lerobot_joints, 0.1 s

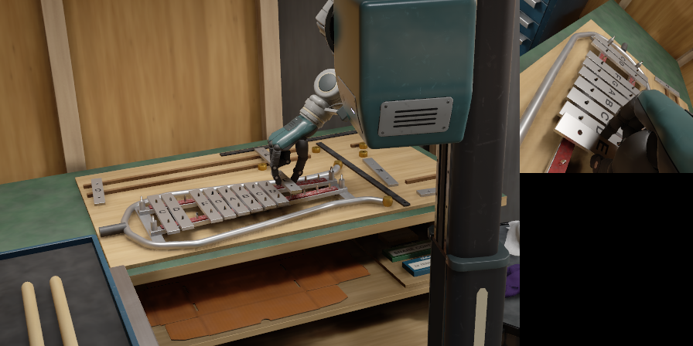R joints -51 11 62 118 85 -70 -63, 153 -437 64, 11 1 -99, 96 24 11, 11, tips 15 29 124, 15 63 126, 7 45 63, -10 43 56, -22 42 51. Torso joints 777. Base. Camera 329 1115 692, -7 -93 -37, -99 10 -5
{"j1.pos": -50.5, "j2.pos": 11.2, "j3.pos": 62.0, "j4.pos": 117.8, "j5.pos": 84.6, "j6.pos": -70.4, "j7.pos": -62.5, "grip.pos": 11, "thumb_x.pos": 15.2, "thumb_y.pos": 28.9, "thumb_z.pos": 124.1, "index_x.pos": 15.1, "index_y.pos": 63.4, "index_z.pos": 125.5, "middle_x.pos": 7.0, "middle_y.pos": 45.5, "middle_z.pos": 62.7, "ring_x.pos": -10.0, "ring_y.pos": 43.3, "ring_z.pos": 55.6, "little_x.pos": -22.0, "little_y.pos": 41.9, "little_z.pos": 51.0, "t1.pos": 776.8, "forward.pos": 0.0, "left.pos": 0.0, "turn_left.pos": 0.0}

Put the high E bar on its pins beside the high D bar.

{"j1.pos": -50.4, "j2.pos": 11.1, "j3.pos": 61.6, "j4.pos": 118.1, "j5.pos": 83.7, "j6.pos": -69.9, "j7.pos": -62.4, "grip.pos": 0, "thumb_x.pos": 16.8, "thumb_y.pos": 43.6, "thumb_z.pos": 119.7, "index_x.pos": 17.3, "index_y.pos": 49.5, "index_z.pos": 121.4, "middle_x.pos": 6.9, "middle_y.pos": 45.5, "middle_z.pos": 62.6, "ring_x.pos": -10.1, "ring_y.pos": 43.6, "ring_z.pos": 55.4, "little_x.pos": -21.6, "little_y.pos": 41.9, "little_z.pos": 51.1, "t1.pos": 776.8, "forward.pos": 0.0, "left.pos": 0.0, "turn_left.pos": 0.0}
